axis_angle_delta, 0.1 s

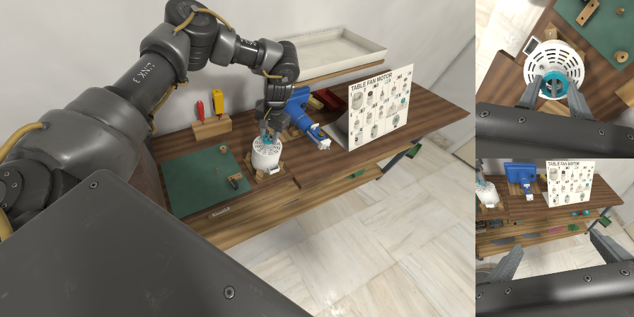R 450 -378 441, 72 42 -56, 66 -66 36, 110. L 608 223 187, 1 0 -100, 14 99 0, 42. Base. Head 33 52. Camera 114 42 712, 52 33 -79, 54 -84 0

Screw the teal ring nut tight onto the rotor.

right position: 0.0 -0.1 0.0
left position: 0.0 -0.1 0.1; rotation: 0.79 -0.48 0.39 0.1; gripper: 3.2
base: 0.0 0.0 0.0
